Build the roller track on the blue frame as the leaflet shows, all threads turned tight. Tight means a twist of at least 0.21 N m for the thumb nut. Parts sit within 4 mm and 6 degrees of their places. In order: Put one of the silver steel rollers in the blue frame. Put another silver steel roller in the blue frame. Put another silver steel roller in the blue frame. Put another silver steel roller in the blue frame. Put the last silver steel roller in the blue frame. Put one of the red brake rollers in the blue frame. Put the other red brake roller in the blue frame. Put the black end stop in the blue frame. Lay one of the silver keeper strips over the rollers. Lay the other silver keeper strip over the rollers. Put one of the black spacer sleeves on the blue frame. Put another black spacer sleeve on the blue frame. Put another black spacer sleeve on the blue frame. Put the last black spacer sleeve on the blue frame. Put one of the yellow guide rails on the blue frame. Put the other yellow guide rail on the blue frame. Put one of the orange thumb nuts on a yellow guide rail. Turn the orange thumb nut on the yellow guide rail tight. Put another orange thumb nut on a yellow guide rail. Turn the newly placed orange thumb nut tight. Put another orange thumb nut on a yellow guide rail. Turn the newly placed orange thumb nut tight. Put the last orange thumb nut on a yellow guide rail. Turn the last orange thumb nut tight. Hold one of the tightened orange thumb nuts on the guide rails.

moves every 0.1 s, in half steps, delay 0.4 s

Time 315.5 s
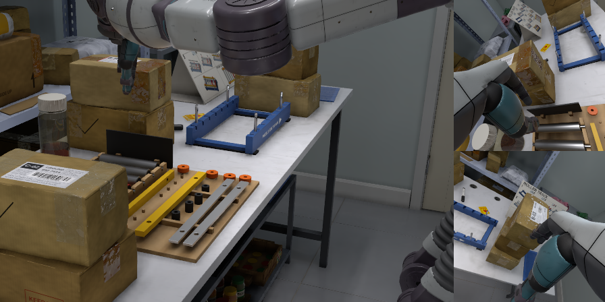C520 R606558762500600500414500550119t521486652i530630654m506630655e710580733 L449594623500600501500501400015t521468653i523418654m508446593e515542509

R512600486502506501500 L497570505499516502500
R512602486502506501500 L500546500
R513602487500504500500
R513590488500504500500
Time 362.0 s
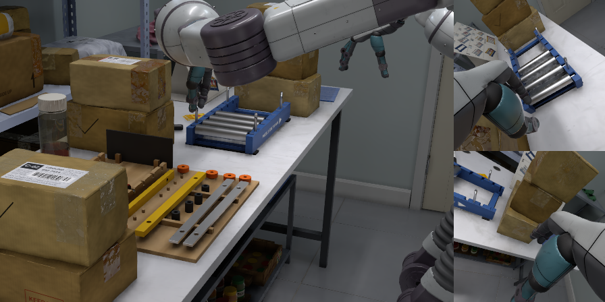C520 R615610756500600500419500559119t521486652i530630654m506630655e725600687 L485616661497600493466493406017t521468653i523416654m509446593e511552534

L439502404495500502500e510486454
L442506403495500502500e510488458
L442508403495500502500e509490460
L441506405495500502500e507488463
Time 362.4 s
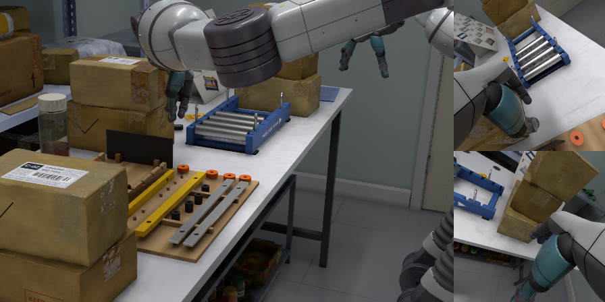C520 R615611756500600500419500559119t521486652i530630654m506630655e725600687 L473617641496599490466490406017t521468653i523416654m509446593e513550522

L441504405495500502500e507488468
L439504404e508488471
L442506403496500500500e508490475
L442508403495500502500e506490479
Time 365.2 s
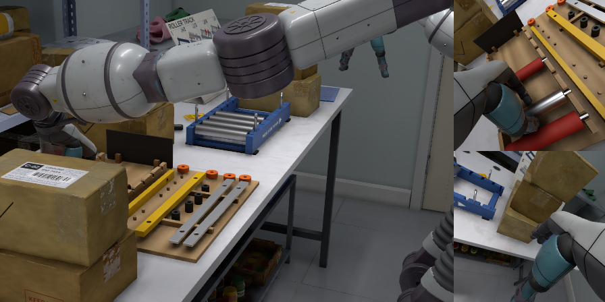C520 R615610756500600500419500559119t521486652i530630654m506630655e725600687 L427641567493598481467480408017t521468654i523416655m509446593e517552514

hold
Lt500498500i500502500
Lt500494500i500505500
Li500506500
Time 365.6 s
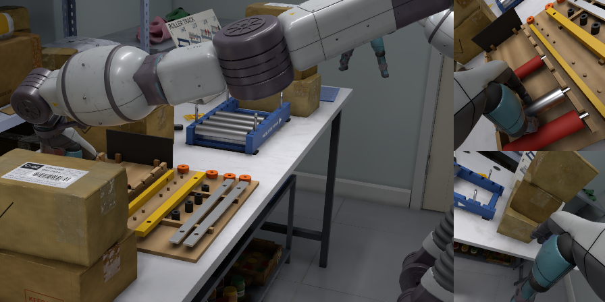C520 R615610756500600500419500559119t521486652i530630654m506630655e725600687 L427643566493598481467479408017t521468654i523416655m509446593e517553514

Lt500499500i500506500
Lt501495499i501505499m500500499
Lt501489497i501510497m500500496
Lt502482495i503514495
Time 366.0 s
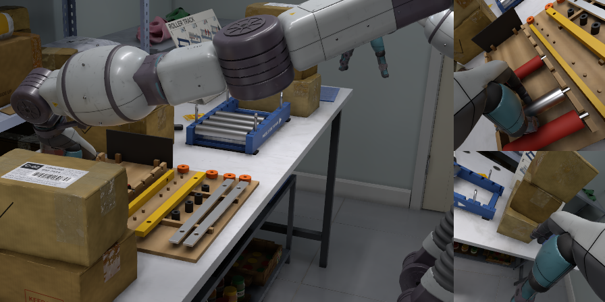C520 R615610756500600500419500559119t521486652i530630654m506630655e725600687 L427643566493598481467479408015t521467654i523418655m509446593e517553514

L500490500m500500496
L500476500t501482495i502515495m500500496
L500460500i502516496m500500496e497476480
L502452501m500500496
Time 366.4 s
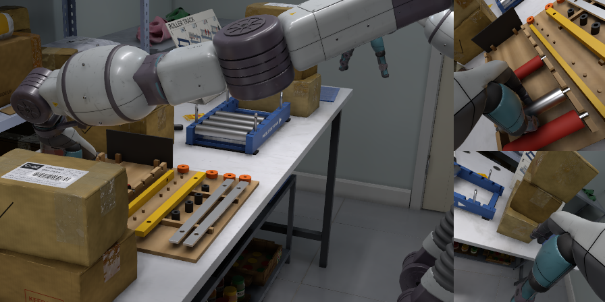C520 R615610756500600500419500559119t521486652i530630654m506630655e725600687 L427643566493598481467479408013t521466654i523420655m509446592e517553514

L502432501m500500496
L504410506
L516402522503500499500m500500496
L535414545e506468467
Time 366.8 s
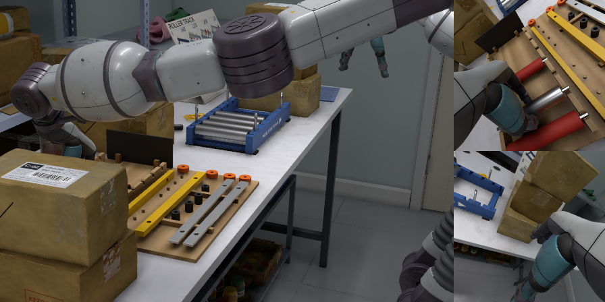C520 R615610756500600500419500559119t521486652i530630654m506630655e725600687 L427639566493598481467479408011t521464653i523420655m509446586e517551512

L553440567503500499500e507480472
L564464582503500499500t503484496m500499498e507492481
L571486590504502497500e505504491
L572494593e501508498
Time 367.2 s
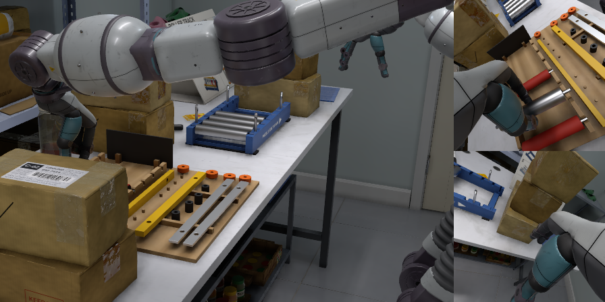C520 R615610756500600500419500559119t521486652i530630654m506630655e725600687 L428622568493598481467480408011t520464653i524420655m509445582e517544506

L571492594504500497500e500508504
L572492593505500498500e500508509
L572490593506500496500e498508513
L573494591e495510518
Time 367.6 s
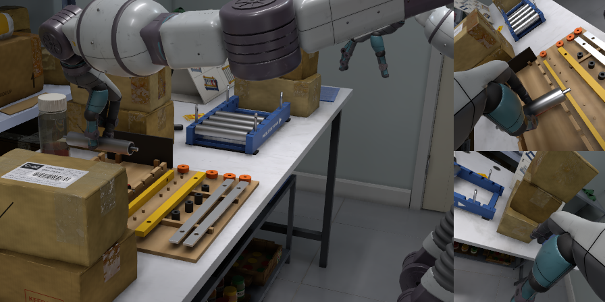C520 R615611756500600500419500559119t521486652i530630654m506630655e725600687 L443614586493598483467481408012t521464653i524420655m509445579e518542501

L572494593505500498500e494512521
L570492592505500498500e492510525
L572494593505502498500e490512529
L573494591504502497500e489512535
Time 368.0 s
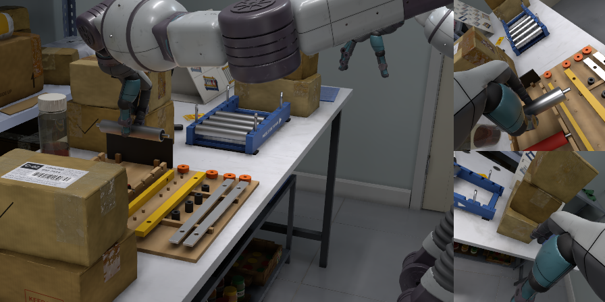C520 R615610756500600500419500559119t521486652i530630654m506630655e725600687 L458612605495599485467484407012t521464653i524420655m509444579e518544504

L570490592505500498500e489512539
L566490594505500498500e488512546
L566498596505500498500e486514554
L559498600e484514562
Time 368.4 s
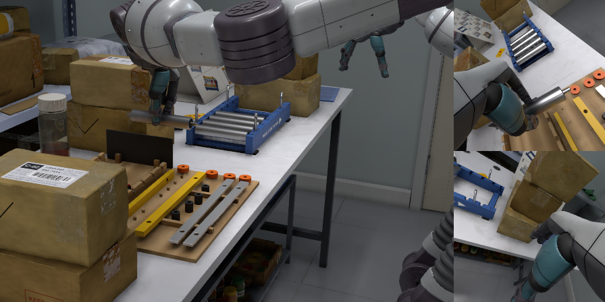C520 R615611756500600500419500559119t521486652i530630654m506630655e725600687 L472611623495599487466487407012t521464653i524420655m509444579e516546510

L553498603505500498500e484514571
L549500608e485516578
L545500606505502498500e488514581
L545500606e491514585
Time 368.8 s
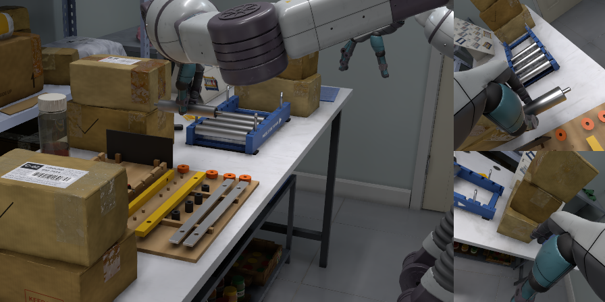C520 R615610756500600500419500559119t521486652i530630654m506630655e725600687 L484610640496599490466489407012t521464653i524420655m509444579e514548518

L545500606505500498500e492512586
L546502609e496512588
L544502608504500500500e499510589
L544500608504500500500e503510591
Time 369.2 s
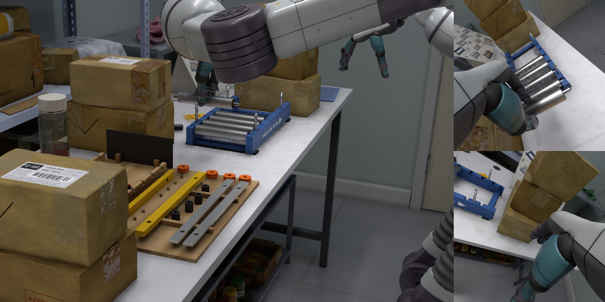C520 R615610756500600500419500559119t521486652i530630654m506630655e725600687 L495610662497600492465492407012t521464653i524420655m509444579e511551533

L544500608504500500500e507508591
L545500606504500500500e511508593
L544500608504500500500e515504595
L545504606504500500500e519504595
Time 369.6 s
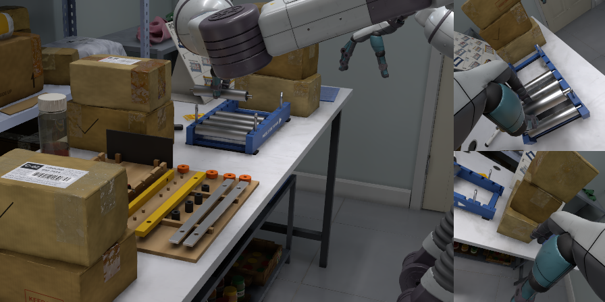C520 R615610756500600500419500559119t521486652i530630654m506630655e725600687 L505611686499600495465495406012t521464653i524420655m509444579e510553557

L544502608e523502597
L544500608504502500500e529502598
L544510603e533502595
L541518597504500500500e528484591
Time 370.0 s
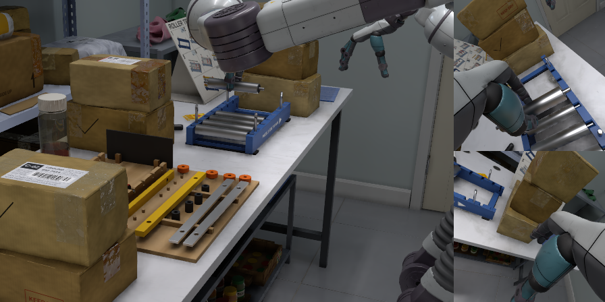C520 R615610756500600500419500559119t521486652i530630654m506630655e725600687 L513611706499600497465497406012t521464653i524420655m509444579e512554572

L528532573e522484567
L515540541e518500540
L506534514
hold
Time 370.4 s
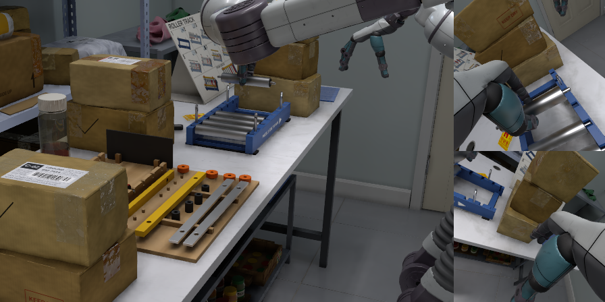C520 R615610756500600500419500559119t521486652i530630654m506630655e725600687 L524613730500600499464499407012t521464653i524420655m509444579e519554597

L498498499
hold
hold
hold
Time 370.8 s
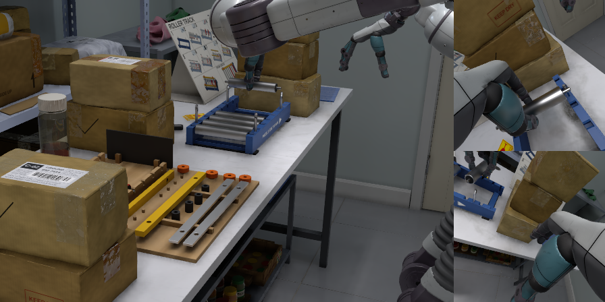C520 R615611757500600500419500559119t521486652i530630654m506630655e725600687 L528619738500600499464499407012t521464653i524420655m509444579e522554603

L498518499t504484496
L497538496
L497558496500498500500
L498562499
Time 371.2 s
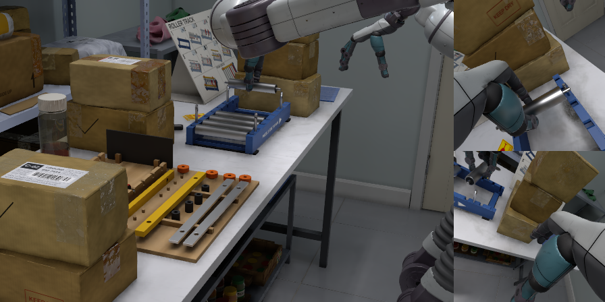C520 R615610756500600500419500559119t521486652i530630654m506630655e725600687 L527619738500600500465500407012t521464653i524420655m509444579e522554602

L500556500
L503542499e510514503
L500526500
L498520499
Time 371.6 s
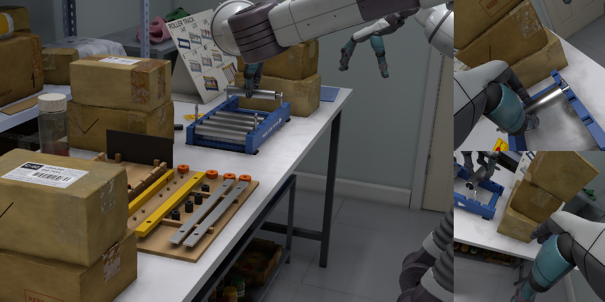C520 R615610756500600500419500559119t521486652i530630654m506630655e725600687 L527626738500600500465500406012t523464653i524420655m509444579e524558603

L499518497
L501516498
L500510500
hold
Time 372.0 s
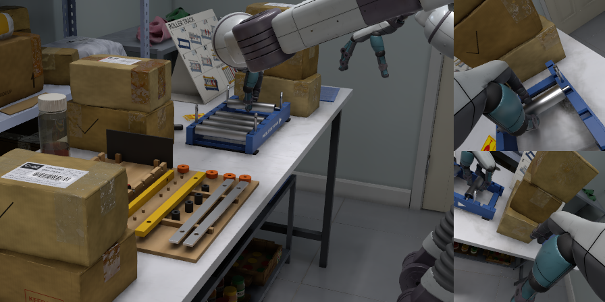C520 R615610757500600500419500559119t521486652i530630654m506630655e725600687 L527635738500600500465500406012t523464653i524420655m509444579e526562604

L500502500
hold
L500500500
hold
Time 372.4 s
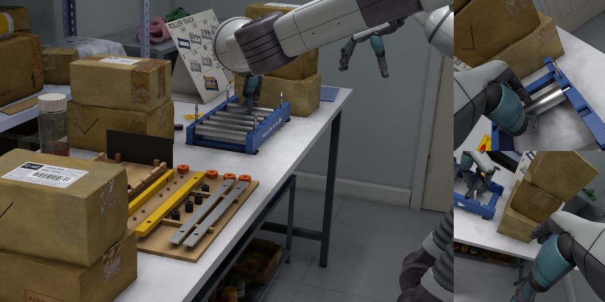C520 R615610756500600500419500559119t521486652i530630654m506630655e725600687 L527638738500600500465500406012t522464653i524420655m509444579e527564604

Lt502484496i502516495
hold
hold
L500498500
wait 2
Lt502484496
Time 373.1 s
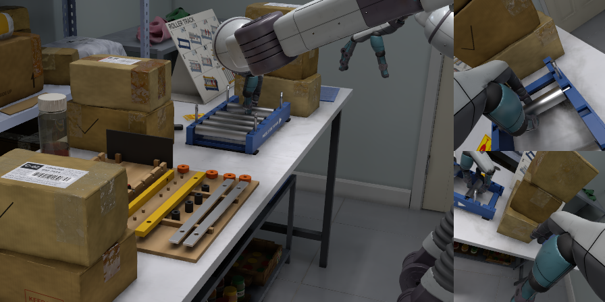C520 R615610756500600500419500559119t521486652i530630654m506630655e725600687 L527638738500600500465500406012t522465653i523420655m509444579e527564604

L500500500t501492498i501507498
Lt500501500i500499500
hold
Lt500501500
Li500499500
Lt501501500
Lt500504500i499496500
hold
Lt500502500i500498500m500501502
Lm500501507
L500490500t500499500m500500507
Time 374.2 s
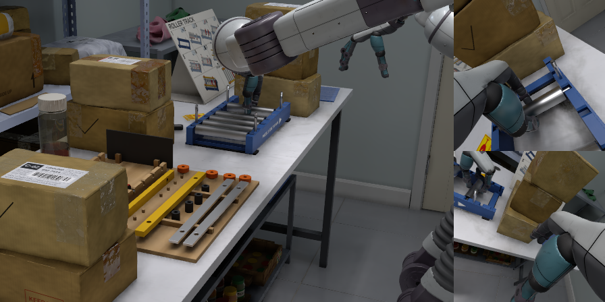C520 R615610756500600500419500559119t521486652i530630654m506630655e725600687 L527638738500600500465500406016t522467654i523418655m509444579e527564604

L500472500m500500508
L498444499m500500507
L499420497m500502505
L490406484m500500503e465452476
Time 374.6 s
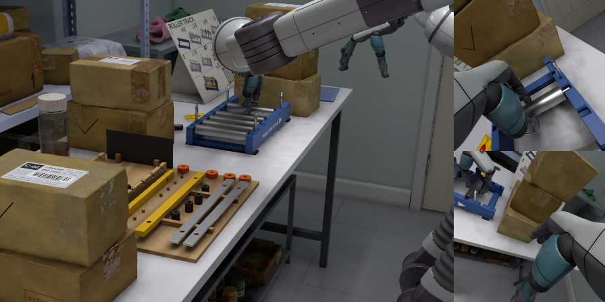C520 R615610756500600500419500559119t521486652i530630654m506630655e725600687 L527638738500600500465500406019t522470654i523415655m509446583e527563604

L480408461m500500502e457450456
L465432433
L455462412
L446490399
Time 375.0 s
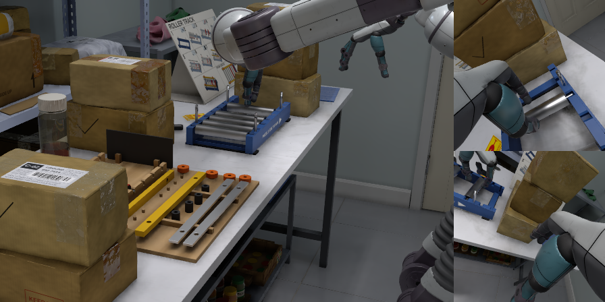C520 R615610756500600500419500559119t521486652i530630654m506630655e725600687 L527628737500600500466500406019t522469654i523415655m509446591e524559602

L443502395e471502398
L446508394e476500401
L446506394e483498402
L446506394e488500404
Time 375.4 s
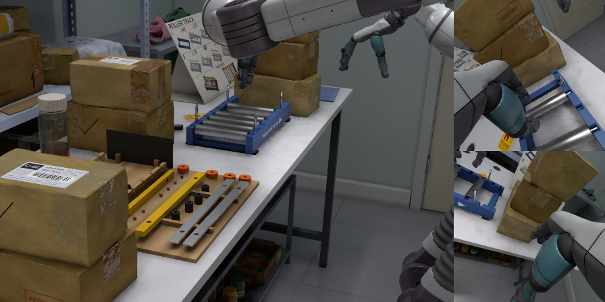C520 R615611756500600500419500559119t521486652i530630654m506630655e725600687 L521614726499600500465500406019t522469654i523415655m509446592e516552589

L445506396e492500406
L445506396498498499500e497502409
L445504396e500498412
L447506397e503496414
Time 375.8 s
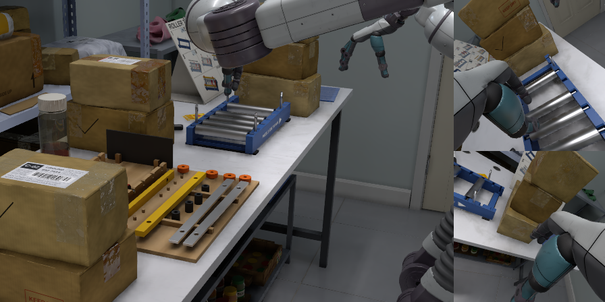C520 R615610756500600500419500559119t521486652i530630654m506630655e725600687 L509614705499600501466500406019t522469654i523415655m509446592e511553569

L444508398e505498420
L441504400e508496423
L439506399e508496428
L438506401e509494433
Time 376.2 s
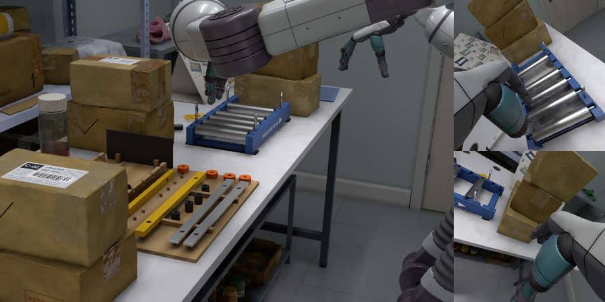C520 R615610756500600500419500559119t521486652i530630654m506630655e725600687 L497616681499600500466500406019t522469654i523415655m509446593e510553545

L437506403e510494440
L434504406e512492446
L432506405e512494450
L434506404e512494454
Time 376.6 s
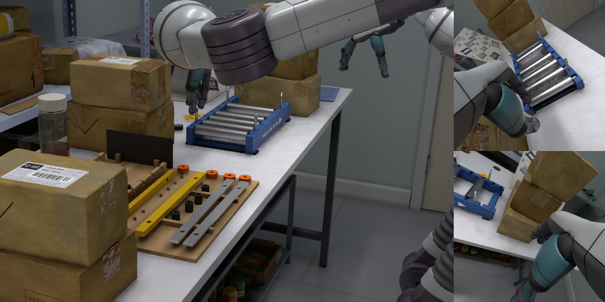C520 R615610756500600500419500559119t521486652i530630654m506630655e725600687 L486617663499600500466500406019t522469654i523415655m509446593e511552533

L434506404e510492458
L434508404e510492462
L434508406e509494469
L434504406e507492472
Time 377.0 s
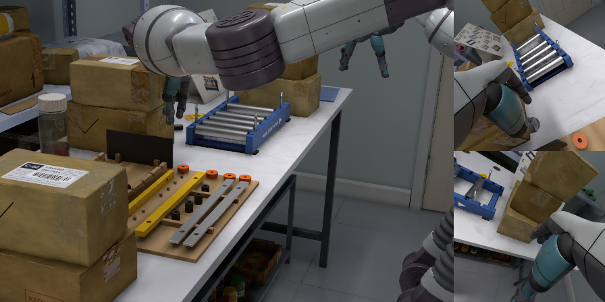C520 R615610756500600500419500559119t521486652i530630654m506630655e725600687 L473618643500600500466500406019t522469654i523415655m509446593e514551521

L434506404e507492477
L433508403e505494482
L434504406e504492488
L437516407e500498496
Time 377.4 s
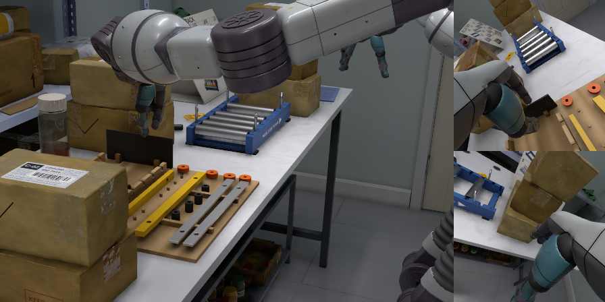C520 R615610756500600500419500559119t521486652i530630654m506630655e725600687 L459619623500600500466500406019t522469654i523415655m509446593e516550513

L441528414e500502504
L455544434e498510513
L473548461e500514518
L488540485
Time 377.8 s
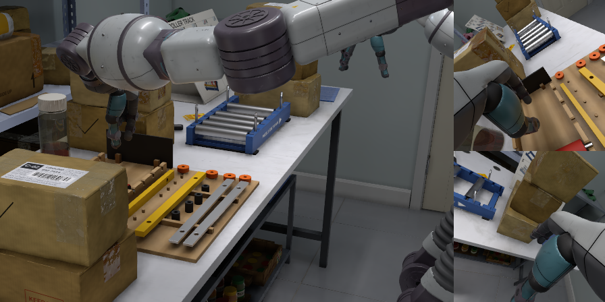C520 R615610756500600500419500559119t521486652i530630654m506630655e725600687 L446621604500600500466500406019t522469654i523415655m509446593e517549510

hold
L500504500
hold
Lt500499500i500501500
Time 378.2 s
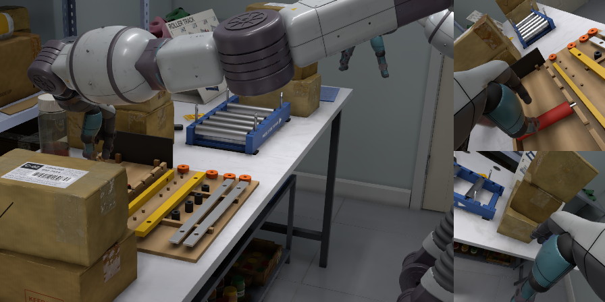C520 R615610756500600500419500559119t521486652i530630654m506630655e725600687 L436629590501600500466501406019t522469654i523415655m509446593e517551513

L500514500500498500500
L500534500
L502544501500498500500
L502538501
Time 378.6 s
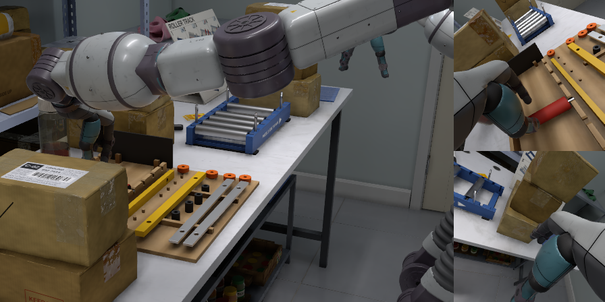C520 R615610756500600500419500559119t521486652i530630654m506630655e725600687 L436630590500600500466500406019t522469654i523415655m509446593e517552513

L499526502
L500520500
L500516500
L500516500
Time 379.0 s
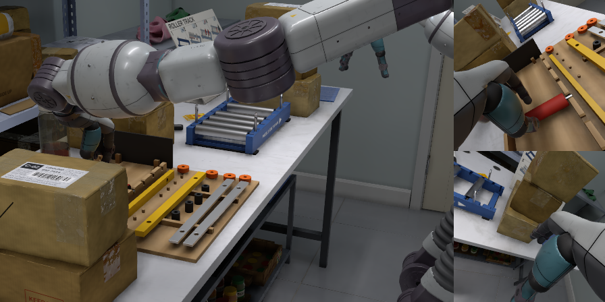C520 R615611756500600500419500559119t521486652i530630654m506630655e725600687 L436637590500600500467500405017t522468654i523416655m509446593e517555515

L500512500
L500506500
hold
hold
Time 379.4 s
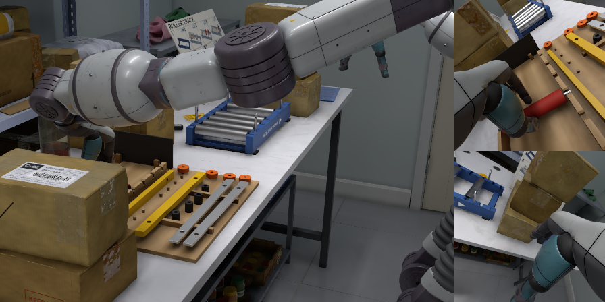C520 R615610756500600500419500559119t521486652i530630654m506630655e725600687 L436641590500600500467500405017t522468654i523416655m509446593e518556516

Lt500497500i500503500
Lt499494500i500506500
Li500506500
Lt500500499i501507500
Lt501495499i501505499
Lt501489497i502510497m500500497
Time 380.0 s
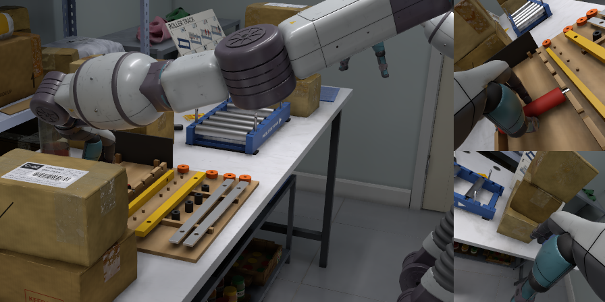C520 R615610756500600500419500559119t521486652i530630654m506630655e725600687 L436642590500600500467500405017t522468654i523416655m509446593e518557517

Lt501482496i502514495m500501496
Lt501481495i502515495
L500496500m500500496
L500484500m500500496
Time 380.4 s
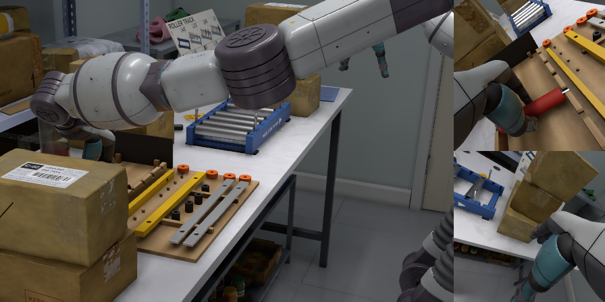C520 R615610756500600500419500559119t521486652i530630654m506630655e725600687 L436642590500600500467500405014t522467654i523421656m509446593e518557517

L499470502m500500496e497482487
L499458502t501483496m500500496e495476484
L502450501
L504430502t502483496m500500496
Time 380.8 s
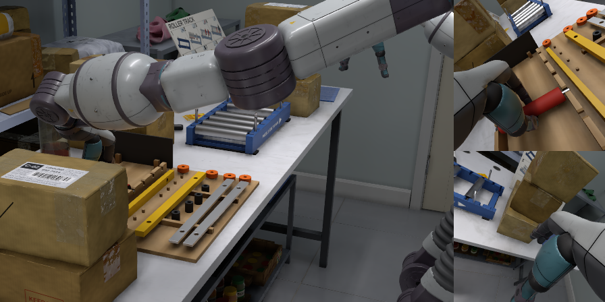C520 R615610756500600500419500559119t521486652i530630654m506630655e725600687 L436642590500600500467500405011t521465653i523421655m509446588e518557516

L507410508
L526406524e502460465
L549422545m500499498e503468468
L566446565e505482473
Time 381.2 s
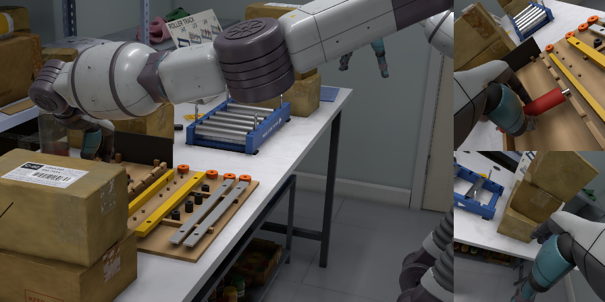C520 R615610756500600500419500559119t521486652i530630654m506630655e725600687 L436634590500600500467500405011t521465653i523421655m509446583e517552512

L577476577501502498500e506500483
L582490582m500498499e505506491
L583490585e504504497
L584492583e500506504
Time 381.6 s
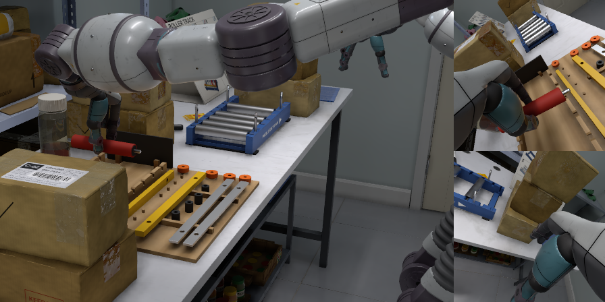C520 R615610756500600500419500559119t521486652i530630654m506630655e725600687 L441617594499600500468499405011t521465653i523421655m509446580e517546507

L585494584e497508510
L584494583e495508515
L581494584e493506523
L577492586e491506531
